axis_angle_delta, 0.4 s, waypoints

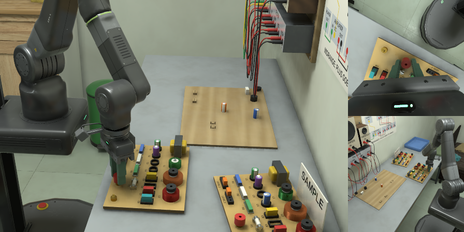R 357 -334 38, 0 0 -100, -55 84 0, 31. Base. Camera 565 -1333 735, -6 89 -46, 100 7 1

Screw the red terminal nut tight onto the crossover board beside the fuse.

position: 0.0 0.0 0.0; rotation: 0.00 0.00 1.00 55.0
base: 0.0 0.0 0.0
